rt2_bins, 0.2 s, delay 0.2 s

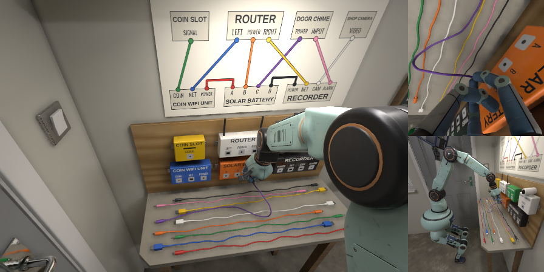R 548 -59 876, 28 -1 -96, 96 0 28, 12, tips 0 28 101, 7 -2 143, -7 -2 143. Base. Head -8 34. Camera 68 198 1428, 82 -11 -56, -13 -99 0

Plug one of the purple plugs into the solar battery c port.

0 128 128 128 128 128 128 225 128 128 128 124 127 124 133 127 124 128 128 128 128 128
